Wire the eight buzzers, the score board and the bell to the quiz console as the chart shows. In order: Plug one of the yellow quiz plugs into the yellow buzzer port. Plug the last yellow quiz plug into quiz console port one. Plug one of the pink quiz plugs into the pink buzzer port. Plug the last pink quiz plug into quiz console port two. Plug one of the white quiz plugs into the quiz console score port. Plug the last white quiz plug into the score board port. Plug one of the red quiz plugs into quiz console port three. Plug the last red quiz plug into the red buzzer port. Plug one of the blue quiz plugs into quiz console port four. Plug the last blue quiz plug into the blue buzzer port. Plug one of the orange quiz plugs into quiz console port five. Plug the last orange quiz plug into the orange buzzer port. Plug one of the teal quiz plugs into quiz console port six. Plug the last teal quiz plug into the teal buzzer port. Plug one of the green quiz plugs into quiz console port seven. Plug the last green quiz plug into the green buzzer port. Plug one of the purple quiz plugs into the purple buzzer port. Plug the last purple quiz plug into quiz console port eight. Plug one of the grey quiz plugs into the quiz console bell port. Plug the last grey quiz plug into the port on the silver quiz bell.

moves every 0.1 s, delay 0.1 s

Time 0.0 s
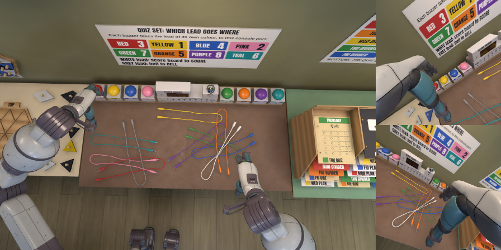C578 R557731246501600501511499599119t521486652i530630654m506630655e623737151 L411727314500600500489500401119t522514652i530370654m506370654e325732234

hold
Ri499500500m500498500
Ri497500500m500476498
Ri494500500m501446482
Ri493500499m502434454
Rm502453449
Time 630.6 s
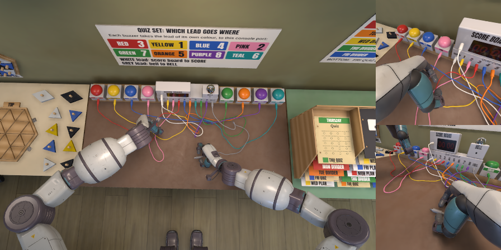C578 R519806270457590492482500598009t524537632i527580635m509554593e637705200 L468783306549587498564463433010t524464633i526420635m509445593e373702215

Ri499500501e499505500
Rt500499501i500499500
R499506499500501500500t500502500i500497499m500500497
Rt501504500i501495499m500499496
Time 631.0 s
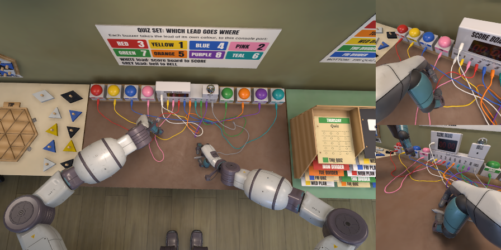C578 R519806270457590492483500598008t524538631i526578634m509554591e637706200 L468783306549587498564463433010t524464633i526420635m509445593e373702215

Ri501496499m500500496
R499504500t500502501i500499500m500500496
R500501500t499500501i499502501m500500496
R500500501t499498501m500500496
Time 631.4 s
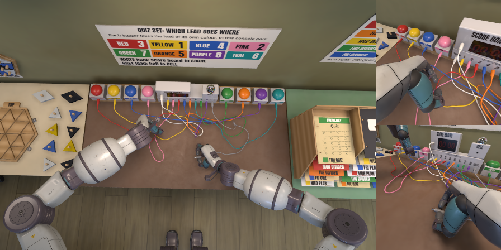C578 R518806270457590492483500599004t525541631i527576634m509554586e637706200 L468783306549587498564463433010t524464633i526420635m509445593e373702215

R502500501t499497501i499503501m500501497
R503502500t500498501m500501500
R503504500t500498501m500500502
R502505500i500501501m500500504
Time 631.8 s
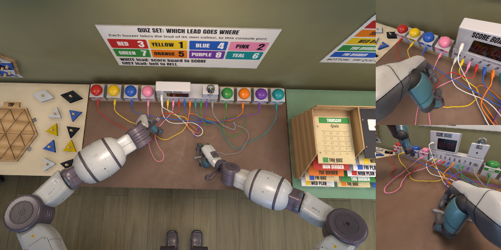C578 R519806271457590492483500599007t525539632i526578634m509555585e637706200 L467783306549587498564463433010t524464633i526420635m509445593e372702215

R501505500
Rm500500503
hold
R501505499i499502501m500500502
Rt499501501i500499501m500500502
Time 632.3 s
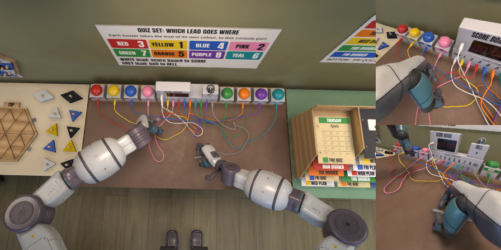C578 R519806271457590493483500599007t525539631i527577634m509555589e638707200 L468783306549587498564463433010t524464633i526420635m509445593e373702215

R501504499t499503500i500496500m500500501
Rt500506499i501493499m500500497
Rt499508498i501492498m500500496
R501503500t499507498i501494498m500500496
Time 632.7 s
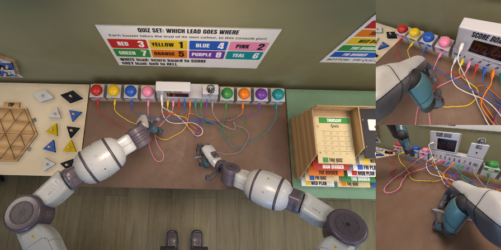C578 R519806270457590492483500599000t526544631i527571633m509555587e638707200 L468783306549587498564463433010t524464633i526420635m509445593e373702215

Rt499506499m500500496
Ri501496499m500500496
Rt500506499i501495499m500500496
Ri501494498m500500496
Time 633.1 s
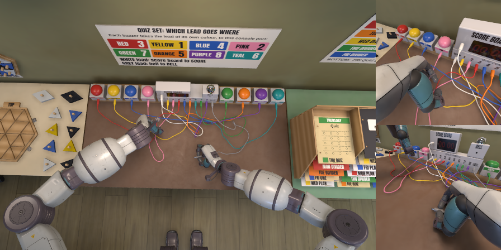C578 R519806270457590492483500599000t526545631i528571634m509555582e638707200 L468783306549587498564463433010t524464633i526420635m509445593e373702215

Rt500507498
Ri501493498m500501498
hold
Rt501511495i502490495
Rt501513494i502489494
Rt501514494i502488493
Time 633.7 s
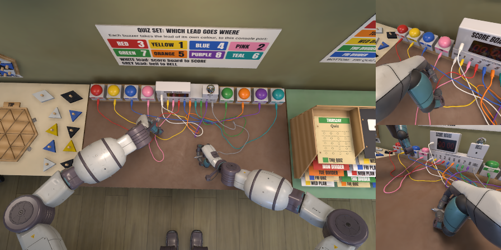C578 R519806270457590492483500599000t526545632i528570634m509556579e638706200 L468783306549587498564463433010t524464633i526420635m509445593e373702215

hold
hold
Rm500500499
hold
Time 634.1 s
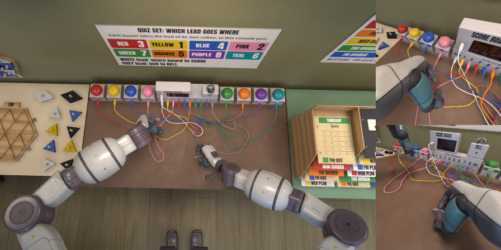C578 R519806270457590492483500599000t526546632i527570634m509556578e638706200 L468783306549587498564463433010t524464633i526420635m509445593e373702215

hold
R500500500t500512495i502489495
R500497500t500511495i502490495
R500493500t501510496i502491496e501492501
R500489500t501506497i501494497
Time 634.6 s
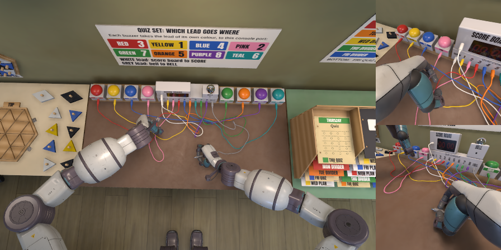C578 R519805270457590492483500599000t525546632i527571635m509556578e638705200 L468783306549587498564462433010t524464633i526420635m509445593e372702215

R502483501t500503499i500497499
R504479501
R509473502
R513471502e510473494
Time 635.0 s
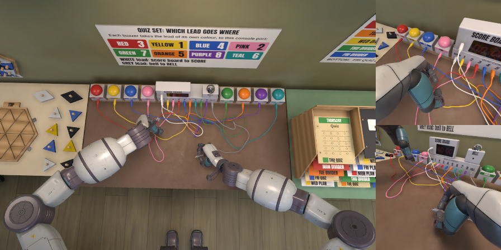C578 R522795271457590493483500599000t525545633i527571635m509556578e640699199 L468783306549587498564462433010t524464633i526420635m509445593e373702215

R515476502e509474494
R511482502
R506491501
hold
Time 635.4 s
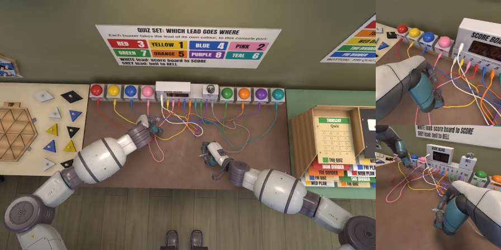C578 R525789271457590492483500599000t525545633i527571635m509556578e643692197 L468783306549587498564462433010t524464633i526420635m509445593e373702215

Rt501503499
hold
hold
hold
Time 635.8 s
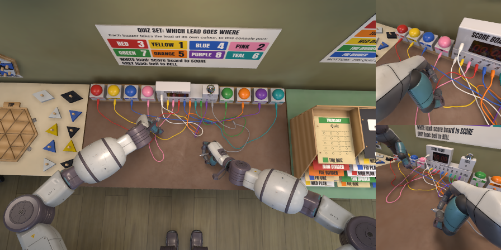C578 R525789272457590492483500599000t525545633i527571635m509556578e643691197 L468783306549587498564462433010t524464633i526420635m509445593e373702215

R501499503499503500500 L495496501500501496500
R502498507497507500500 L489493502500502492500
R502496512495512500500 L480490503499504487500
R501494515494515500500 L476490504498505484500
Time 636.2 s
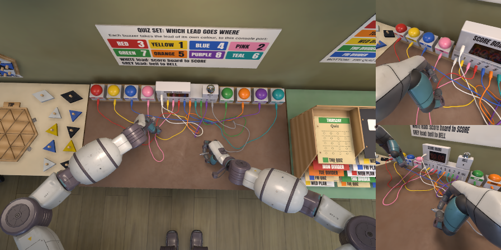C578 R526788275456589493495505600000t525545633i527571635m509556578e642692198 L463780307559581495556455431010t524464633i526420635m509445593e368703210

R502493517493517499500t501505498i501495498 L472495505498504482500
R503493518493518500500i501495497e490497511 L474503505497503482500
R503494518493518500500t501506497i501494497e490497512 L478507504497502486500
R504494518493518501500t501507497i501493496e490497511 L485506504498501490500
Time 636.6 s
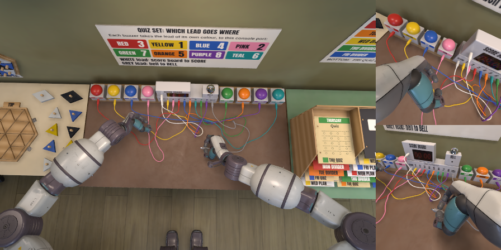C578 R527785281454589495516514598000t525545633i527571635m509556578e639691201 L455780308573567490543442431010t524464633i526420635m509445593e360706202

R503494517493518501500t501508496i501492496e490498511 L492504502499501494500
R503492517494518501500t502509496i502491495e490498510
R503493517494518502500e490499510
R504492517494518503500t501509496e490498510
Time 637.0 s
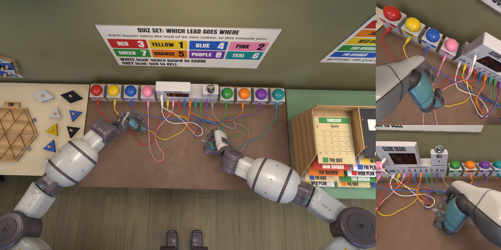C578 R528782289451587498539524589000t525545633i527571635m509556578e635691205 L453780309577563488540440431010t524464633i526420635m509445593e359707201

R504492517494518503500
R504491516494518503500
R503490515494518503500
R503490515494518504500
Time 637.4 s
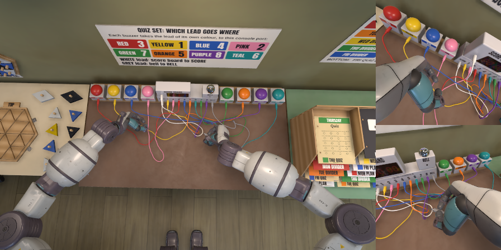C578 R530778296446584504561535571000t525546633i527571635m509556578e632690209 L453780309576563489540440431010t524464633i526420635m509445593e359707201

R503490515495518504500e491497508
R504490515495518505500e492496507
R503488515496518505500
R503488514496518505500
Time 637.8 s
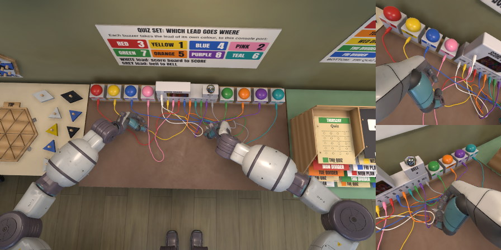C578 R531774302442581512572544554000t525546633i527571635m509556578e629689211 L453780309576563489540440431010t524464633i526420635m509445593e359707201

R503488514497517505500
R503488514497517506500
R503490513497517506500e494498505
R503492514498517506500e493498506
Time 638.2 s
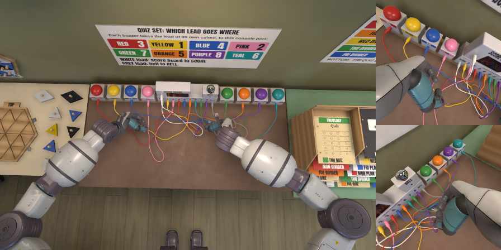C578 R532770308440577522579552533000t525546633i527571635m509556578e626690213 L453781309576563489540440431010t524464633i526420635m509445593e359707201

R502498515498515505500
R502507516498513504500
R501513515499510503500
R501515513500506502500
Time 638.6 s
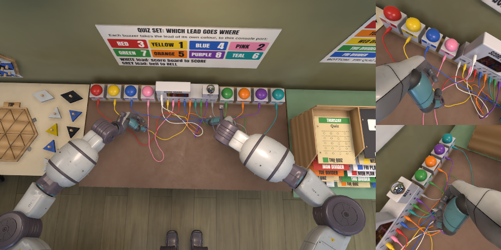C578 R533771315440574532580558517000t525546633i527571635m509556578e623692216 L453781309576563489540440431010t524464633i526420635m509445593e359707201

R501511507501503501500
R501505502t502506498i501494497
Rt501504499i500496498
R500500500500500500500t501504498
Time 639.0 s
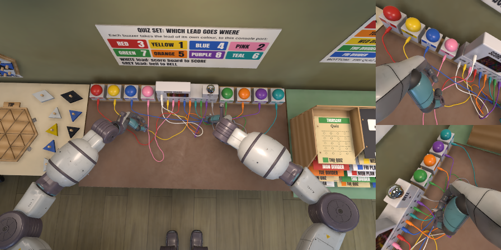C578 R533774317440573534580559515000t526546633i527571636m509556578e622694216 L453780309576563489540440431010t524464633i526420635m509445593e359707201

hold
hold
R500500500
R500499501
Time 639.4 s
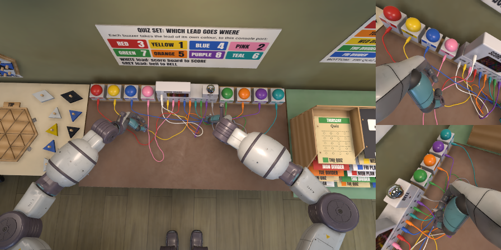C578 R533774317440573534580559515000t526545633i527571636m509556578e622694216 L453781309576563489540440431010t524464633i526420635m509445593e359707201

R499499510499504500500
R498499520498507500500e483498512
R497500528497510500500e475498517
R498500531497511500500t501505498i501495497e473499518
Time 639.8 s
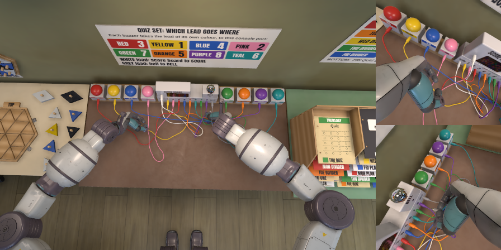C578 R532774325443574537580559505000t526545633i527571635m509556578e616693220 L453780309576563489540440431010t524464633i526420635m509445593e359707201

R497500529497511500500t501506497i501494497
R498499525498509500500t501507497
R499498519i501493496
R500499512500502500500t502509496i502492495
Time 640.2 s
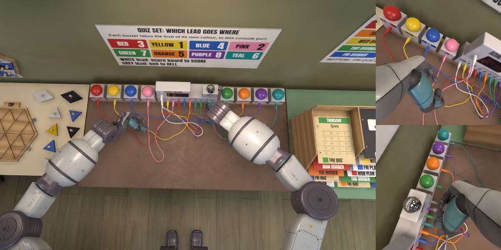C578 R532774335447574540580560495000t526546633i527571635m509556578e606694226 L453780309576563489540440431010t524464633i526420635m509445593e359708201

R501500507i502491495
R501500506t501506497i501494497
R500500505t500504498i500496498
R500500505
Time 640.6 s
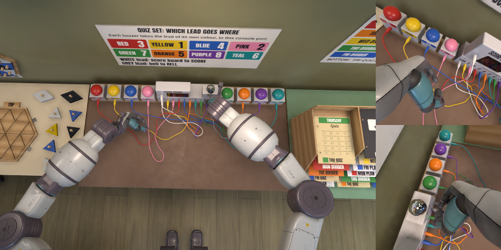C578 R532774337447574541580560495000t526546633i527571635m509556578e604695227 L453780309576563489540440431010t524464633i526420635m509445593e359708201

R500500505t501504498
R500500504
hold
Rt501505498i501494497
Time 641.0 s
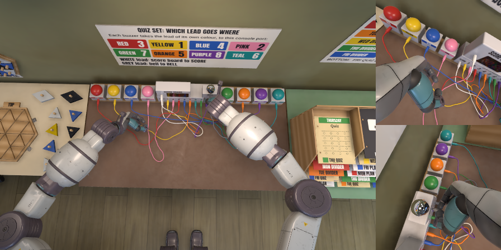C578 R532774338447574541580560495000t525546633i527571636m509556578e603695227 L453780309576563489540440431010t524464633i526420635m509445593e359708201

Rt501506497
Rt501507497i501493496
Rt502508497i502492496
R500500502t503513493i503487492m500500501
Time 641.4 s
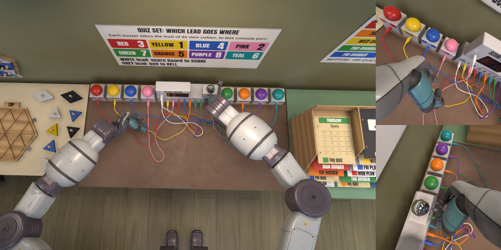C578 R532774338447574541580560495000t525546633i527571636m509556578e603695227 L453780309576563489540440431010t524464633i526420635m509445593e359708201

R500500504t503519489i504481488
R499499505t503519489
R499498505t503520489i503480487
R499498504
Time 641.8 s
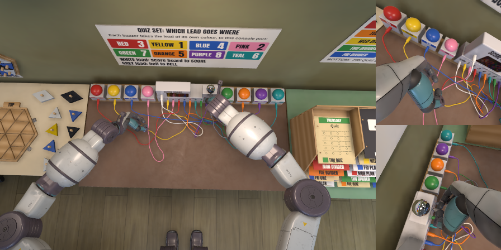C578 R532774339447575541580560495000t525547633i528571636m509556579e602695227 L453780309576563489540440431010t524464633i526420635m509445593e359708201

R500497504
hold
R501498504
R501499503
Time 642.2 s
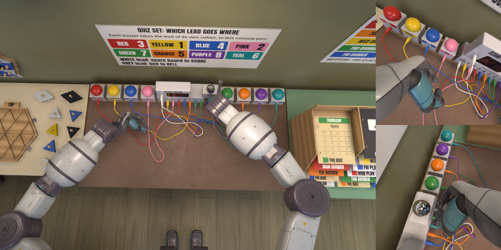C578 R532773339447575541580560494000t525547633i528571636m509556579e602695227 L453780309576563489540440431010t524464633i526420635m509445593e359708201

R501500503
hold
R500501504
hold
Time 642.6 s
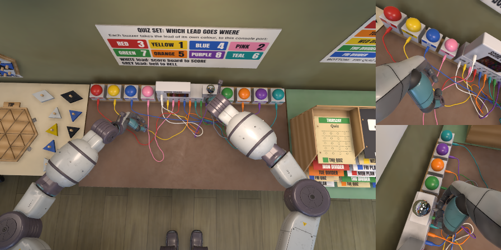C578 R532774339447574541580560495000t525547633i528571636m509556579e602696227 L453780308576563489540440431010t524464633i526420635m509445593e359708201

R499501504
R498500504e496496502
R498499504
R498498504 L500501501
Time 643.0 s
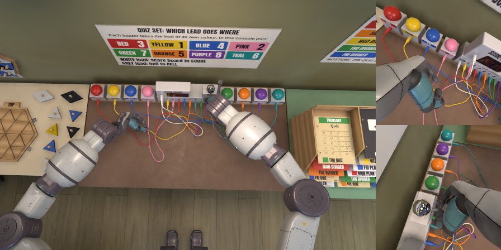C578 R532774339447575541580560495000t525547633i528571636m509556579e602695228 L453780309576563489540440431010t524464633i526420635m509445593e359707201

R498497504500500500500
R499497505
R500498506
R500498507
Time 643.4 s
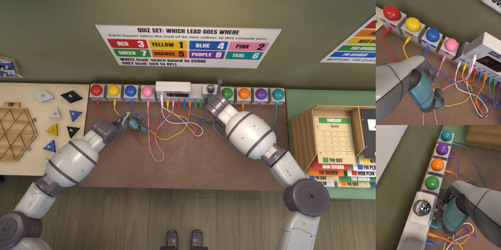C578 R532774339448575541580559494000t524547633i528572636m509556579e602695228 L453780308576563489540440431010t524464633i526420635m509445593e359708201

R499498507t506519489m500500499
R499498507
R498499507
R498498506
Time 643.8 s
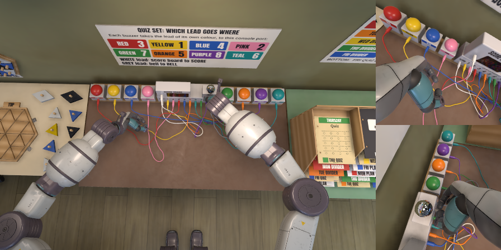C578 R532774341448575541580559494000t524547633i528572636m509556578e601695228 L453780309576563489540440431010t524464633i526420635m509445593e359708201

hold
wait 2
R499499503
R499499501
R499499498
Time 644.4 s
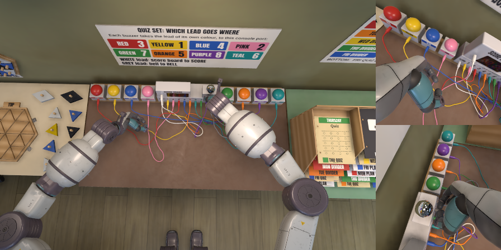C578 R532774340448575541580559494000t524547633i528571636m509556578e601695228 L453780309576563489540440431010t524464633i526420635m509445593e359708201

R499500497
R499500497
hold
hold
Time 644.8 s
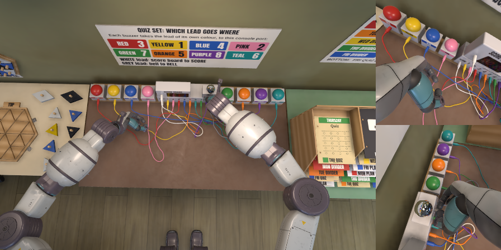C578 R532774340447575541580560494000t525547633i528571636m509556578e602695228 L453781309576563489540440431010t524464633i526420635m509445593e359708201

Rt503510495i501489494
R500500499t499500500i500499500
R500500500t500499500i500501500
hold
